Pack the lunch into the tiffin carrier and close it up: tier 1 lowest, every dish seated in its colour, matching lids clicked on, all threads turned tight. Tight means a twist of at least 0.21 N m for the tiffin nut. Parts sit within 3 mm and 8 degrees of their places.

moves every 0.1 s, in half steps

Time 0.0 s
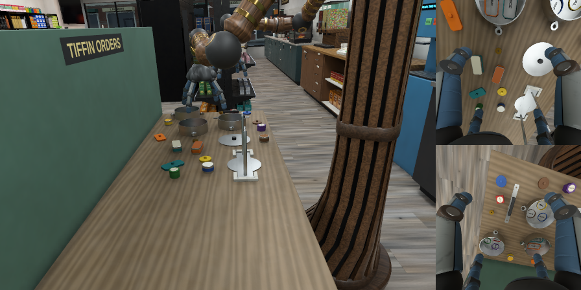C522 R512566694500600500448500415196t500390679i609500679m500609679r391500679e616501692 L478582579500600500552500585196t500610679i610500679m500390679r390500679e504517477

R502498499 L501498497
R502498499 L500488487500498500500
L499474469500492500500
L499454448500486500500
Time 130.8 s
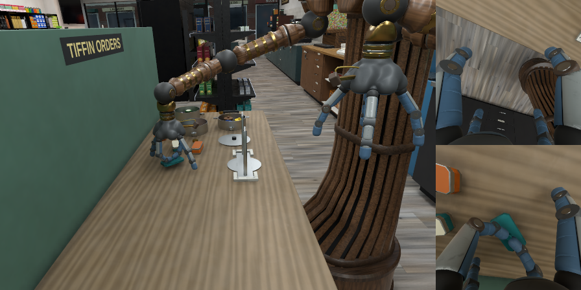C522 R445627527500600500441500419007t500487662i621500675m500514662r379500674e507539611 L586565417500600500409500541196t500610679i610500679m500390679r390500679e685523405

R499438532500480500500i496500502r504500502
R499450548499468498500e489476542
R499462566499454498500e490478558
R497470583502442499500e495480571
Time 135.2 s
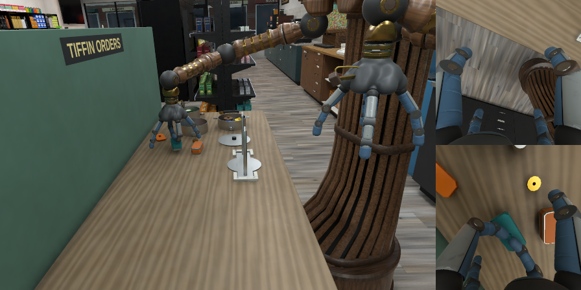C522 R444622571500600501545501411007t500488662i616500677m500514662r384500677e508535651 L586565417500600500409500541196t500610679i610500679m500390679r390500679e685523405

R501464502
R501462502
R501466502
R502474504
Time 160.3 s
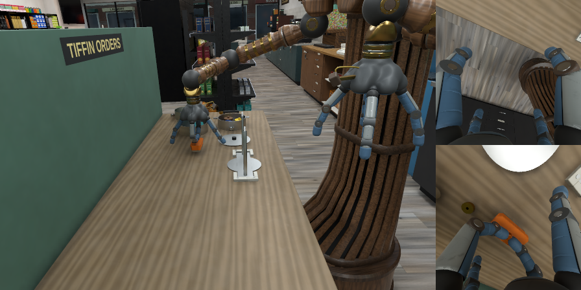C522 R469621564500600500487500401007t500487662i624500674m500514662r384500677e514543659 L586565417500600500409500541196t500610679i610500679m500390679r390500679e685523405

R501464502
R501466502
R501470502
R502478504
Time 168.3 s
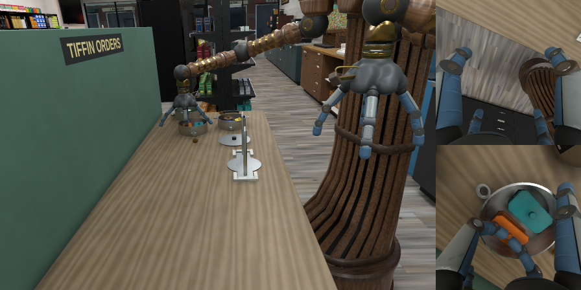C522 R450624633501600500508500400008t500486663i631499670m499514661r360500661e533538694 L586565417500600500409500541196t500610679i610500679m500390679r390500679e685523405

Rt500498500m500503500
Rt500497500
Rt500497500m500504501
hold
R501500502m500501500
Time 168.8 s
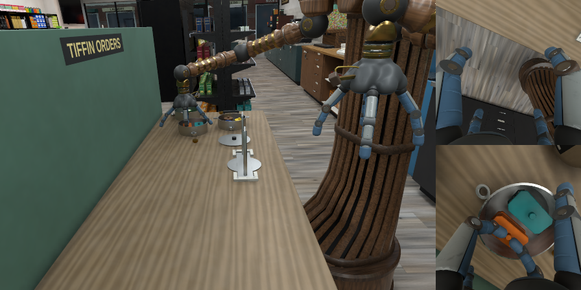C522 R451625633501600500508500400015t500483662i630499670m499517662r360500661e533538694 L586565417500600500409500541196t500610679i610500679m500390679r390500679e685523405

Ri499501501
hold
Rm500499500
Ri498500501
R503496501i498500502
R503478501i499500500
R501456502i499500500
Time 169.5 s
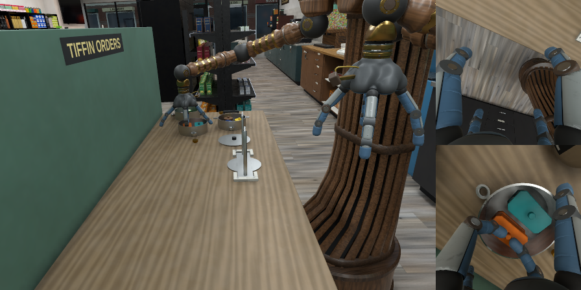C522 R451623632501600500508500400015t500483662i629500671m499517662r360500661e533538695 L585565417500600500409500541196t500610679i610500679m500390679r390500679e685523405

R501444502t500499500i506500495m500501500r498500499
R503446501i508500495r499500500
R501466502i517500488m501501501
R501488502i513500490m501501501r499500500
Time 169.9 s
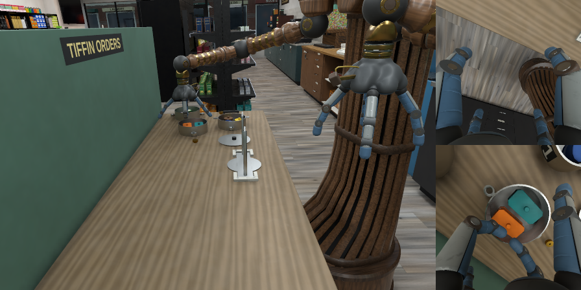C522 R451613633501600500508500400016t500482662i629500671m499518662r358500660e532533696 L586565417500600500409500541196t500610679i610500679m500390679r390500679e685523405

Ri507500494
Ri507500494r498500499
Rt500499501i507500494m500501501r498500499
Rt500488508i501500499m500512508r503500503
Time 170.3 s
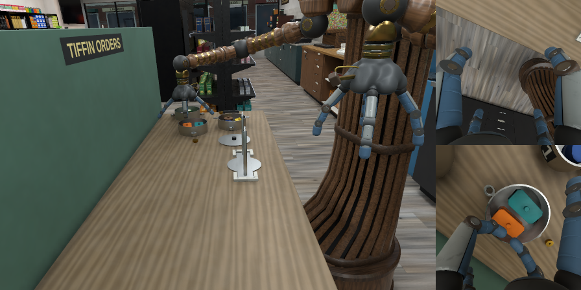C522 R451613633501600500508500400017t500482663i643500660m500518663r356500659e532533696 L585565417500600500409500541196t500610679i610500679m500390679r390500679e685523405

Rt500461519i487500509m500540519r515500511
Rt500437519i474500517m500570519r527500517
Rt500431508i471500516m500574508r529500516
Rt500446497i478500510m500555497r521500510
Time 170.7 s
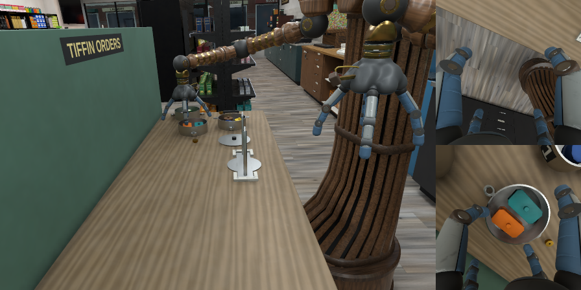C522 R451613633501600500508500400119t500431684i626500672m500569685r375500672e532533696 L586565417500600500409500541196t500610679i610500679m500390679r390500679e685523405

hold
Rt500488497
hold
hold
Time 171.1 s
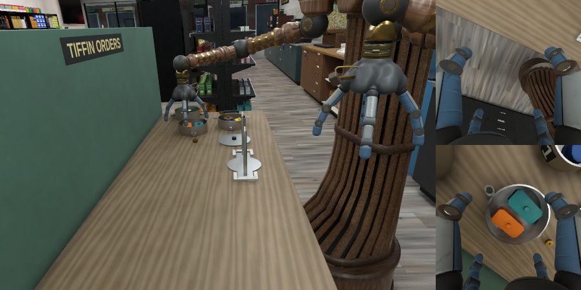C522 R451613633501600500508500400196t500390679i610500678m500609679r390500679e532533696 L586565417500600500409500541196t500610679i610500679m500390679r390500679e685523405

R522494507500508500500t500506500i496500500m500498499r503500500e508494511
R542486511500518500500i494500500m500495499r505500500
R562478519500526500500t500505500i494500500m500495500r505500500
R580476523500534500500t500503500i495500500m500495500r505500500
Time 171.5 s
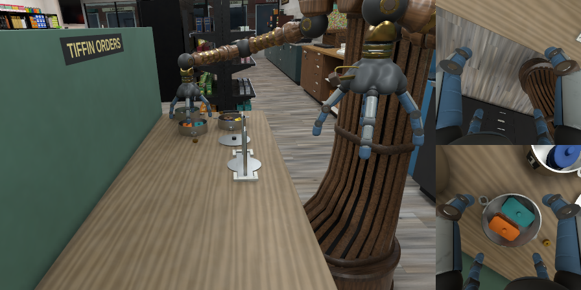C522 R459610635501600500496500400189t500396679i604500679m500605679r395500679e538533702 L585565417500600500409500541196t500610679i610500679m500390679r390500679e685523405

R595472529500540500500i496500500m500495500r505500500e566506555
R602470529500542500500t500502500e570504555
R605468530499544498500t500500501m500499500r501500500e576506552
R605468530498546496500t500505501i490500502m500490502r510500502e577508547
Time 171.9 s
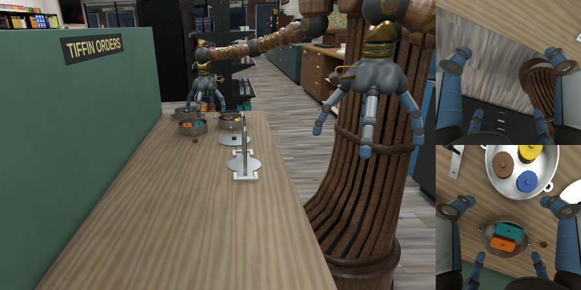C522 R480604640499600500465500406182t500399679i599500679m500600679r400500679e554534714 L586565417500600500409500541196t500610679i610500679m500390679r390500679e685523405

R606468532498546496500t500501500i501500500m501500500r501500500e580506543
R605468530501544497500t500504500i494500501m500493501r507500501
R597470528501540497500t500499499i505500499m500504499r496500499
R585476523500536496500
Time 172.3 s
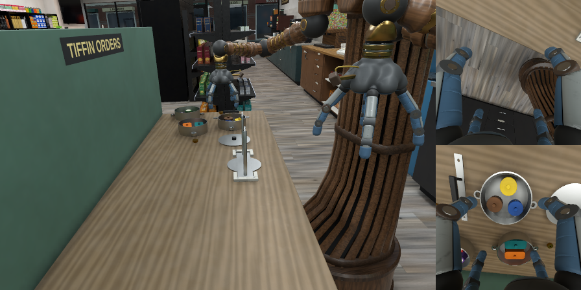C522 R502597647498600500436499423174t500402679i595500680m500595680r405500680e573536723 L586565417500600500409500541196t500610679i610500679m500390679r390500679e685523405

R567482519498528496500m500505499e551500518
R546486514499520498500e535480518
R524492507e513476511
R508496502501502497500
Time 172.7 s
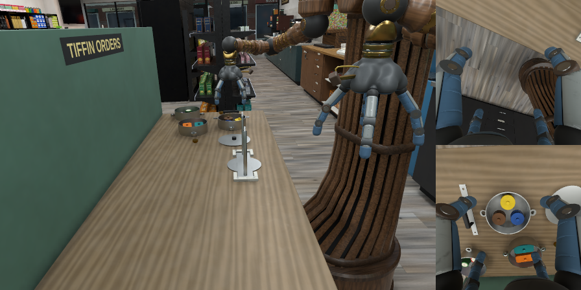C522 R512594649499600500424499435180t500401679i600500679m500599679r401500679e582534727 L586565417500600500409500541196t500610679i610500679m500390679r390500679e685523405

hold
R501500502
hold
hold
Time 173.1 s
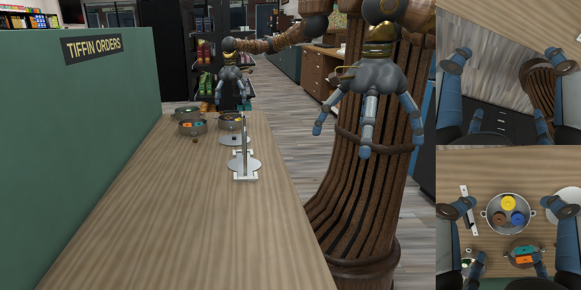C522 R512594650500600500424500434180t500401679i600500679m500600679r401500679e581533727 L585565417500600500409500541196t500610679i610500679m500390679r390500679e685523405

R503518501
R503542501
R503562501
R501576502
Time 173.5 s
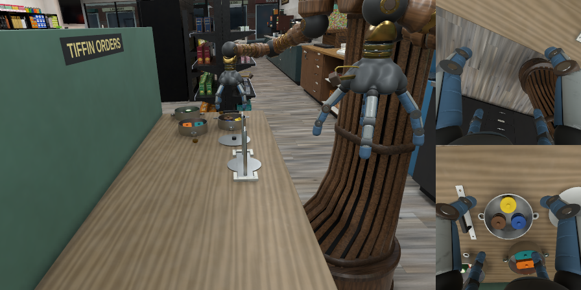C522 R513602650500600500425500434180t500401679i600500679m500600679r401500679e583538726 L586565417500600500409500541196t500610679i610500679m500390679r390500679e685523405

R503578501
R503570501
R503556501e508520494
R502542499
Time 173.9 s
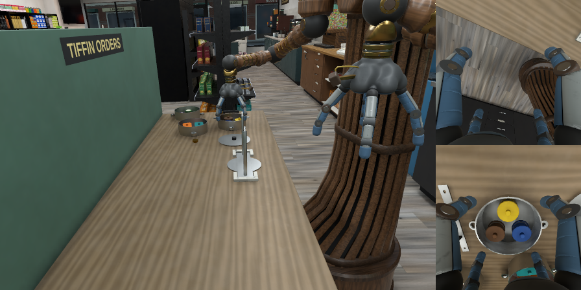C522 R513618650500600500425500434180t500401679i600500679m500600679r401500679e585545724 L586565417500600500409500541196t500610679i610500679m500390679r390500679e685523405

R503528501
R503518501
R501508502
hold
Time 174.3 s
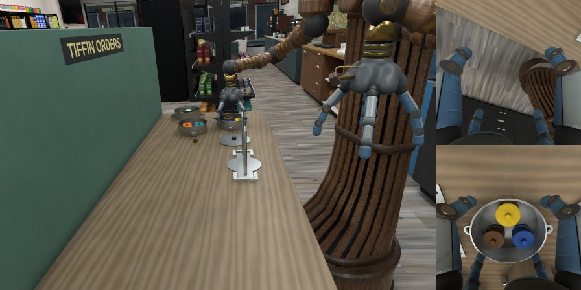C522 R513623650500600500425500434180t500401679i600500679m500600679r401500679e586547724 L586565417500600500409500541196t500610679i610500679m500390679r390500679e685523405

hold
Rt500505500i497500500m500497500r502500500
Rt500508500i495500500m500495500r504500500
Rt500506500i495500500m500495500
Ri495500500m500495500r504500500
Ri495500500m500495500r504500500
Ri495500500m500495500r504500500
Rt500502500i495500500m500495500r504500500
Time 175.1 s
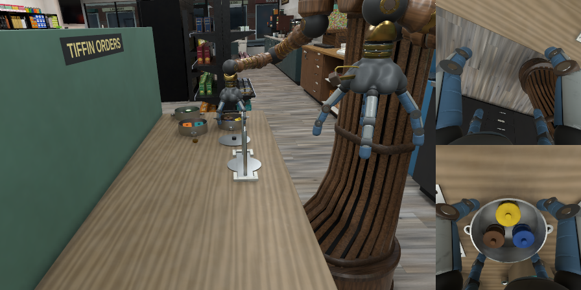C522 R513623650500600500425500434163t500408679i590500679m500590679r408500679e586547724 L586565417500600500409500541196t500610679i610500679m500390679r390500679e685523405

Rt500503500i495500500m500494500r504500500
Rt500503500i495500500m500494500r504500500
Rt500503500i499500500m500499500r504500500
Rt500503500r505500500
Rt500504500r499500500
Rt500507501i485500501m500485501r512500501
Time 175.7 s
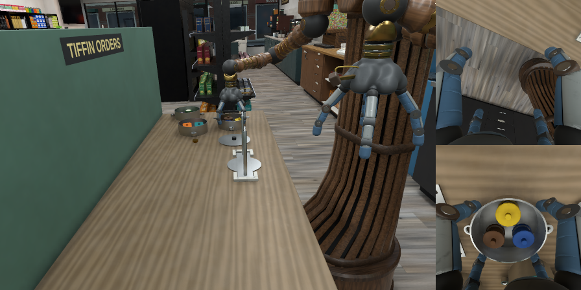C522 R513623650500600500425500434157t500412679i589500679m500589678r411500679e586547723 L586565417500600500409500541196t500610679i610500679m500390679r390500679e685523405

Rt500516501i471500500m500470500r527500500
Rt500525500i459500498m500459498r539500498
Ri461500497m500460497
R503500501
Ri461501497r537501497
hold
R503496501i462501497
R503480501
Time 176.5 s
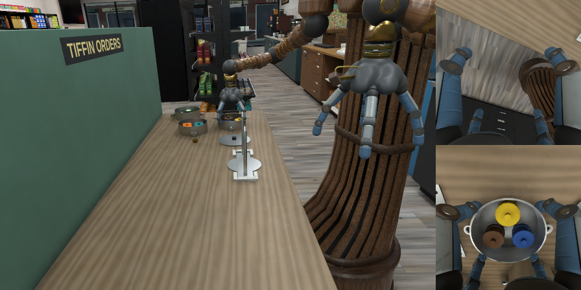C522 R513622650500600500425500434154t500413679i586499679m500586679r414499679e586547723 L585565417500600500409500541196t500610679i610500679m500390679r390500679e685523405

R501458497500498500500
R501440486500490500500
R504432473500480500500
R505438454500466500500
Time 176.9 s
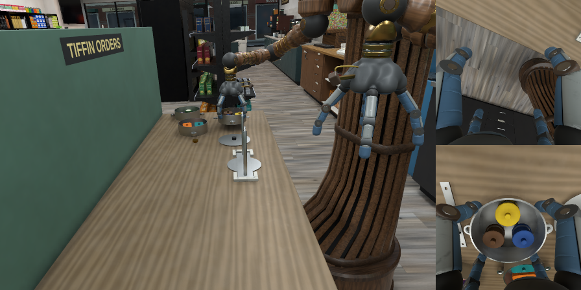C522 R513612647500600500430500429154t500413679i586499679m500586679r414499679e582542724 L586565417500600500409500541196t500610679i610500679m500390679r390500679e685523405

R504446436500454500500
R505448420500444500500
R506444410498436501500r537502497e407460470
R508442405498434501500e400456463
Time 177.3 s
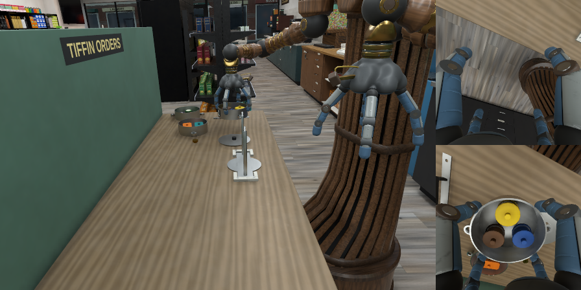C522 R514600630500600500465500406154t500413679i586499679m500586679r414499679e565534720 L585565417500600500409500541196t500610679i610500679m500390679r390500679e685523405

R508442405500434500500
R508442405500432500500
R509442407499432498500
R509442407497434499500
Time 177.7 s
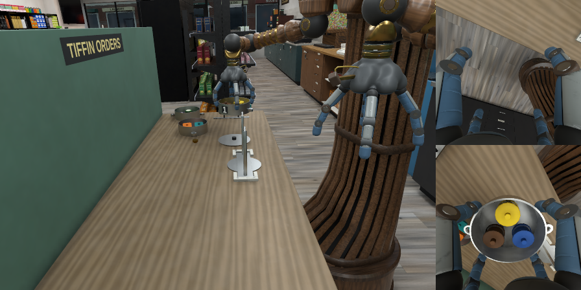C522 R515588609500600501516501401154t500413679i586499679m500586679r414499679e542525708 L585565417500600500409500541196t500610679i610500679m500390679r390500679e685523405

R509442407497434499500
R509442407500432500500e414456419
R507442408500432500500e420456414
R507442408498434501500e429462411
